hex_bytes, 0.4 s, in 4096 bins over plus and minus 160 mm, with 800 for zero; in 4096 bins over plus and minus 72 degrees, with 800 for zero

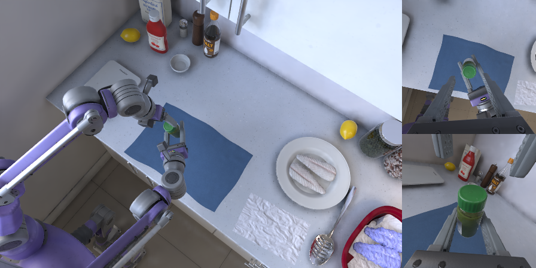R -63 997 423, -4 35 94, 95 -29 14, 42. L -92 889 391, 27 95 16, 94 -23 -24, 60. Camera 1108, 3 93 37, 100 -3 0

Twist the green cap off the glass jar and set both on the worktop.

8008008008008008009A67FE80A9D5800800800400
